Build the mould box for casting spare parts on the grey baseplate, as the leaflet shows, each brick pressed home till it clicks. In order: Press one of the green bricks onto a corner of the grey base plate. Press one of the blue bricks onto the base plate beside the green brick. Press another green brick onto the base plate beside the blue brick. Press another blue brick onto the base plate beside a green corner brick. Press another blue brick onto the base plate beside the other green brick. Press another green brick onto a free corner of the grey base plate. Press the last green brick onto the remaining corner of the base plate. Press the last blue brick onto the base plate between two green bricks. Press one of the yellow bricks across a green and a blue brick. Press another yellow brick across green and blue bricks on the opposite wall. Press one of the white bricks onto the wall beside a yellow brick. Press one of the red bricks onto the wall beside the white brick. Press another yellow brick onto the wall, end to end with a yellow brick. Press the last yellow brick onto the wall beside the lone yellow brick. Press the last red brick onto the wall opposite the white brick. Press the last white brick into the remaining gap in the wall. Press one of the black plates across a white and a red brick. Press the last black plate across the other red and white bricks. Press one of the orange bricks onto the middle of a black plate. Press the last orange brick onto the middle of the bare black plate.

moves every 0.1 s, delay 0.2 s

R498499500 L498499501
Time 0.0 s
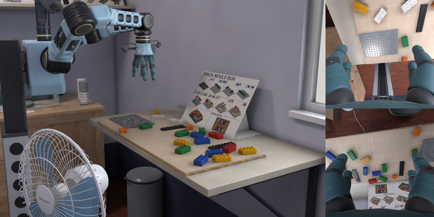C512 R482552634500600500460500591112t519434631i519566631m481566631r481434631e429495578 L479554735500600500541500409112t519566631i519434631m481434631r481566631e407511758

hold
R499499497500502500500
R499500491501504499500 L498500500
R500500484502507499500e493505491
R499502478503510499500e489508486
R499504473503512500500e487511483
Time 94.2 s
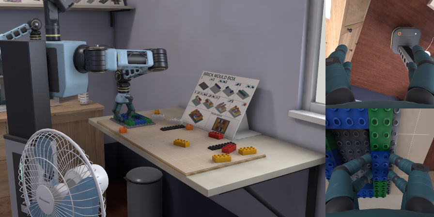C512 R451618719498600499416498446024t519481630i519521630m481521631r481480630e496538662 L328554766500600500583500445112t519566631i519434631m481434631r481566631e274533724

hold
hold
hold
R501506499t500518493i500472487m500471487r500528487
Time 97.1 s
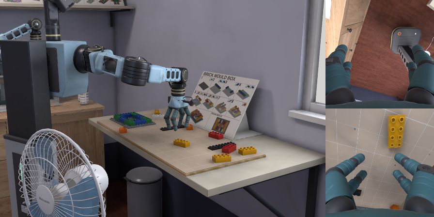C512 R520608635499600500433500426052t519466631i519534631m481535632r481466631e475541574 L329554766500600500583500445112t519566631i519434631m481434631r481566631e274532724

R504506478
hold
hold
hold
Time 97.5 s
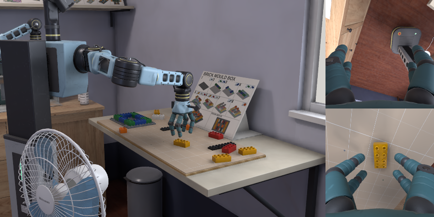C512 R522610625499600500435499424052t519466631i519534631m481535632r481466631e470541571 L329554766500600500583500445112t519566631i519434631m481434631r481566631e274532724

hold
hold
hold
R499500501
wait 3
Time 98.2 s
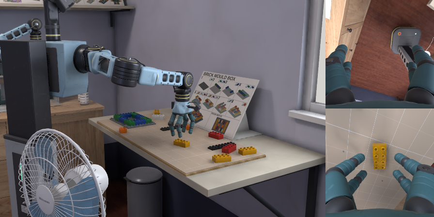C512 R522610625499600499435499424052t519466631i519534631m481535632r481466631e470541571 L329554766500600500583500445112t519566631i519434631m481434631r481566631e274532724

R499509500t500505500i500495500m500495500r500505500e500503500
R499519500e502503501
R499523500t500505500i500495500m500495500r500505500e503504502
R500522499t500505500i500495500m500494500r500505500
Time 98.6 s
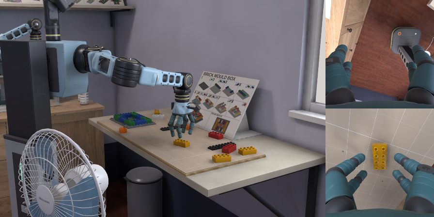C512 R522613625499600499435499424046t519469631i519531631m481532632r481468631e471541571 L329554766500600500583500445112t519566631i519434631m481434631r481566631e274533724

R500517500t500505500i500495500m500494500r500505500
R499512500t500505500i500495500m500494500r500505500
Rt500505500i500495500m500494500r500506500
Rt500505500i500494500m500494500r500506500
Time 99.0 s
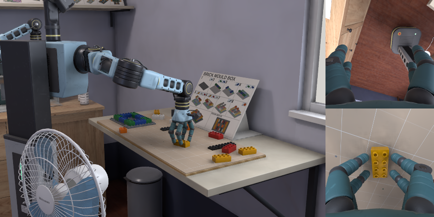C512 R522620625499600499435499424035t519475631i519526631m481526632r481473631e472542572 L329554766500600500583500445112t519566631i519434631m481434631r481566631e275533724

Rt500505500i500495500m500494500r500506500
R500500499t500501500i500499500m500498500r500503500
Rt500510497i500485495m500484494r500515495
Rt500519492i500470487m500470486r500529487
Rt500526487i500461478m500460477r500539478
R499498500m500462478
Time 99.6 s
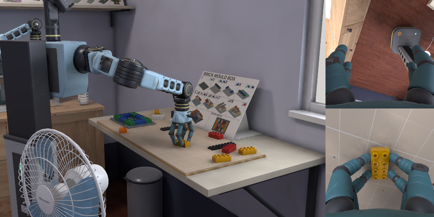C512 R522620625499600499435499424027t519479631i519522631m481521632r481478631e472542572 L329554766500600500583500445112t519566631i519434631m481434631r481566631e275533724

R499489501500498500500t500524489m500462478r500537479
R497479506500496500500
R492470520500491500500
R485467538500486500500
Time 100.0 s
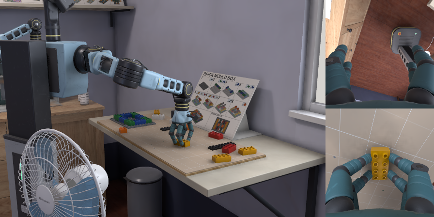C512 R522618625499600499436499423025t519481630i519521631m481521631r481480631e472542572 L329554766500600500583500445112t519566631i519434631m481434631r481566631e275533724

R478472555500482500500e523498516
R473481566500480500500e533498526
R471489572500480501500e541496536
R469495574500480501500
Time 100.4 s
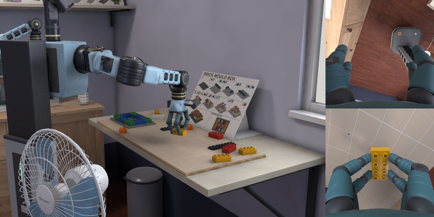C512 R517608639500600499449499414025t519481630i519521631m481521631r481480631e478540577 L329554766500600500583500445112t519566631i519434631m481434631r481566631e275533724

R467498574500480501500
R465499573500479501500
R464500573501479501500
R462500573501479501500
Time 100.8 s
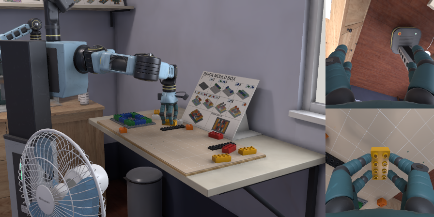C512 R506606664500600498471498404025t519481630i519521631m481521631r481480631e494537594 L329554766500600500583500445112t519566631i519434631m481434631r481566631e275533724

R461500572501479500500e523489577
R460500571501480500500e516490579
R459499570501480500500e507489581
R458500570501479501500
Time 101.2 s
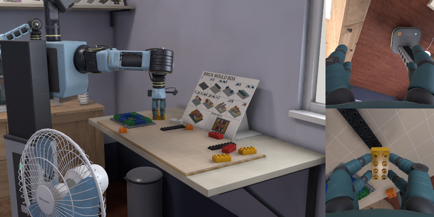C512 R494606689500600497496497400025t519481630i519521631m481521631r481480631e503534620 L329554766500600500583500445112t519566631i519434631m481434631r481566631e274532724

R457499569501479500500
R456499569501479500500
R455500567501479500500
R454501566501480501500
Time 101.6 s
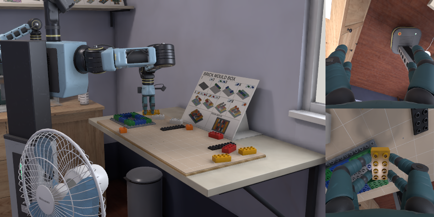C512 R480606714501600496521496402025t519481630i519521631m481521631r481480631e502532648 L329554766500600500583500445112t519566631i519434631m481434631r481566631e274533724

R455503562501481501500
R458504557502482500500
R466506544502486500500
R476507530502489500500
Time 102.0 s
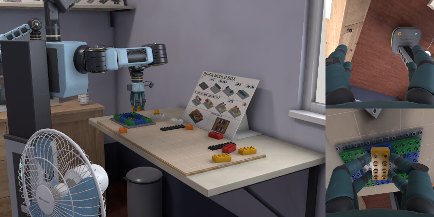C512 R465607736501600496543496410025t519481630i519521631m481521631r481480631e490534671 L328554766500600500583500445112t519566631i519434631m481434631r481566631e274533724

R487506516
hold
hold
hold
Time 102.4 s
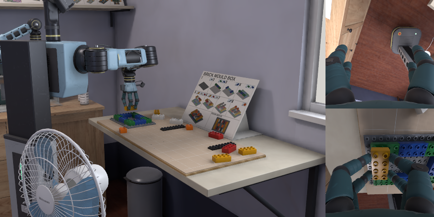C512 R457609747501600497554496416025t519481630i519521631m481521631r481480631e484536679 L328554766500600500583500445112t519566631i519434631m481434631r481566631e274533724

hold
R500500499
hold
hold
R501500498
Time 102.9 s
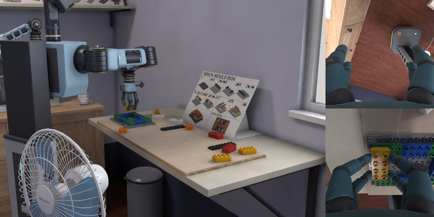C512 R457609747501600497554497416025t519481630i519521631m481521631r481480631e484537679 L328554766500600500583500445112t519566631i519434631m481434631r481566631e274533724

hold
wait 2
R501503498500499500500
R501506497
R501508497
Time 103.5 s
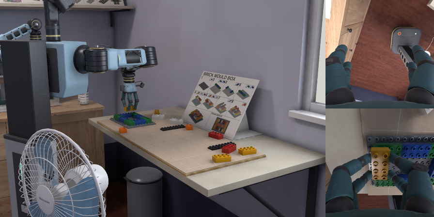C512 R457610747501600498554497416025t519481630i519521631m481521631r481480631e484537679 L328554766500600500583500445112t519566631i519434631m481434631r481566631e274533724

R500507498
R500506498
R500506499
R500507499
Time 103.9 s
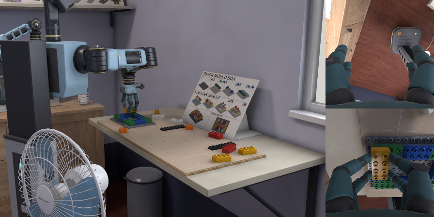C512 R457612746501600497555497416025t519481630i519521631m481521631r481480631e484538679 L329554766500600500583500445112t519566631i519434631m481434631r481566631e274533724

R500509499
R500513498t500523490i500462478m500461477
R501516498
R501516499
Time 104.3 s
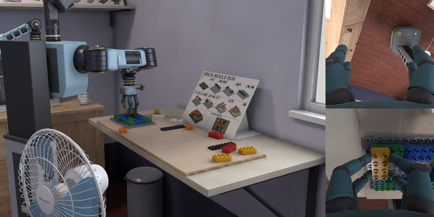C512 R457613746502600498555497416024t519481630i519521631m481521631r481480631e484539679 L328554766500600500583500445112t519566631i519434631m481434631r481566631e275533724

hold
hold
hold
R501507498t500518492i500470486m500470485r500529486
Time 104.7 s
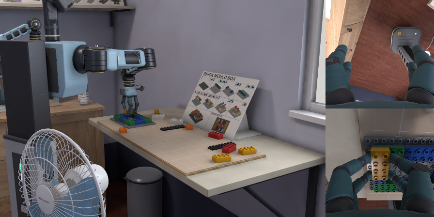C512 R457614746502600498555498416024t519481630i519521631m481521631r481480630e483539679 L328554765500600500583500445112t519566631i519434631m481434631r481566631e275533724

R501501498t500506498i500489497m500489497r500510497
R500500499t500499500i500501500m500501500r500499500
R500499498t500497500i500503500m500503500r500497500
R501491497t500495500i500505500m500505500r500495500
R504482493t500487501i500512500m500513500r500487500
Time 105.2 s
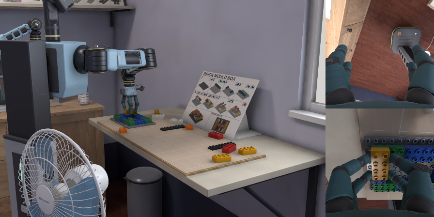C512 R457614747501600497555497416028t519479630i519523631m481523631r481478630e484539679 L328554766500600500583500445112t519566631i519434631m481434631r481566631e275533724

R515479478t500487501i500510500m500511500r500488500e519484481
R527482461500502501500t500492501i500507500m500508500r500492500
R538489445500503501500m500503500
R544494437500503501500
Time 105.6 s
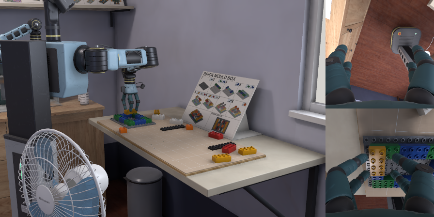C512 R460609743502600498554497416050t519467631i519533631m481533631r481467631e489535673 L328554766500600500583500445112t519566631i519434631m481434631r481566631e274533724

R546497433500503500500
R546499432499504500500
R546500431499504500500
R546500431499504500500
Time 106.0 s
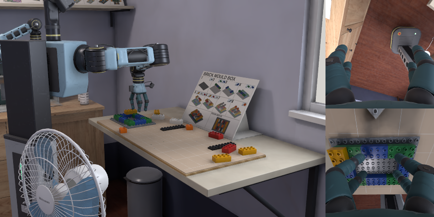C512 R475607722501600499551499414052t519466631i519534631m481534631r481466631e501533650 L329554766500600500583500445112t519566631i519434631m481434631r481566631e274533724

R545500431499504500500
R545501431499504500500
R544501430
R544500430499503500500
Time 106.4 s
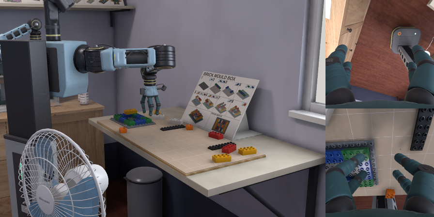C512 R490607699501600499547499412052t519466631i519534631m481534631r481466631e504534623 L329554766500600500583500445112t519566631i519434631m481434631r481566631e274533724

R543500430499503500500
R542500429499504500500
R542501428499504500500e467510444
R542500428499504500500e467510451
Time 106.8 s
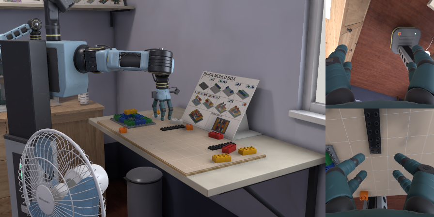C512 R505607675500600500544500410052t519466631i519534631m481534631r481466631e496536598 L329554766500600500583500445112t519566631i519434631m481434631r481566631e274532724

R541501429499504500500e467510458
R540500428499504499500e468509465
R540501427499503499500e470509471
R539500427499503499500
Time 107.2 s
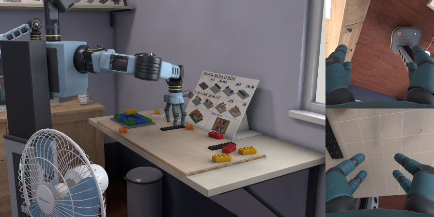C512 R520607651500600500540500408052t519466631i519534631m481534631r481466631e485540582 L329554766500600500583500445112t519566631i519434631m481434631r481566631e275533724

R539500427499503500500
R538500427499504500500
R538500427499504500500e489503492
R538500426499504499500e493502495
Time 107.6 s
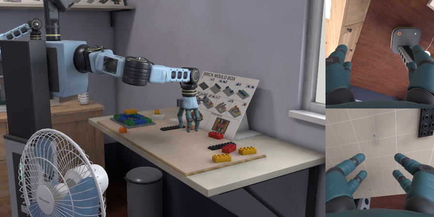C512 R533607627500600500536500407052t519466631i519534631m481534631r481466631e477541576 L329554766500600500583500445112t519566631i519434631m481434631r481566631e274532724

R537500426499504499500e498503499
R536501427499503499500e505502504
R534503430499503499500
R531505436499503499500
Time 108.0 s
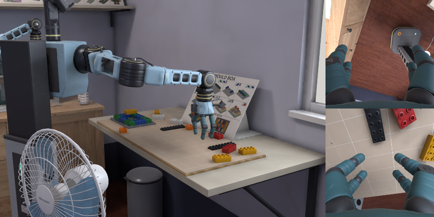C512 R546607602499600500532500405052t519466631i519534631m481534631r481466631e476542575 L329554766500600500583500445112t519566631i519434631m481434631r481566631e275533724

R524507449
R516508464499502499500
R509506479
hold
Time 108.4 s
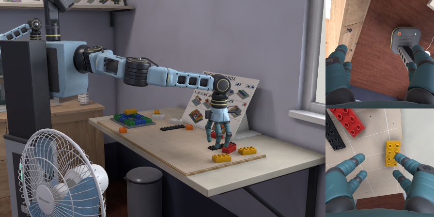C512 R556609582499600501529501404052t519466631i519534631m481534631r481466631e481541580 L329554766500600500583500445112t519566631i519434631m481434631r481566631e274533724

hold
R500499499499500499500
hold
hold
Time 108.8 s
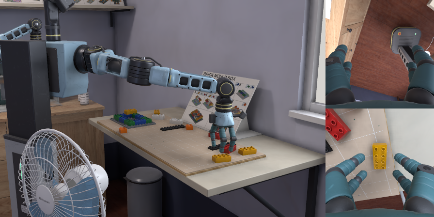C512 R557610578500600500528500404052t519466631i519534631m481534631r481466631e482541580 L329554766500600500583500445112t519566631i519434631m481434631r481566631e274533724

R499509500t500505500i500495500m500495500r500505500
R499518500
R499522500t500505500m500495500
R500521499t500505500i500495500m500495500r500504500
